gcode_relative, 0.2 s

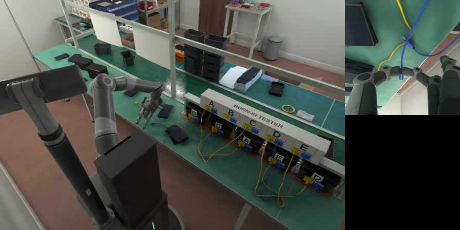R 411 -499 811, 31 15 -94, -34 94 4, 0, tips 0 -15 159, 30 102 173, 0 8 161, -30 100 174. Base. Camera -519 213 1868, 51 -53 -68, -74 -67 -3

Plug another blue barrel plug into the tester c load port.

G91 G1 X-0.3 Y0.2 Z3.8 A-0.2 B0.0 C0.0 S0.0
M100 (index) 0.0 -3.6 1.9
M100 (ring) 0.0 -1.3 0.3
